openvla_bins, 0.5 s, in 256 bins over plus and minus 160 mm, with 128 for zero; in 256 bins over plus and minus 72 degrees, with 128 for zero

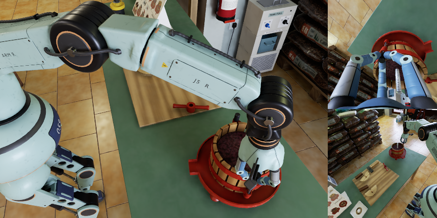R 231 167 592, 18 71 69, -51 -53 68, 11, tips 0 -13 146, 11 6 146, -13 7 146. Base. Camera 1491, -3 -67 -74

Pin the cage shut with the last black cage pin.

128 133 133 128 128 128 23 128 119 131 139 134 133 117 134 133 128 128 128
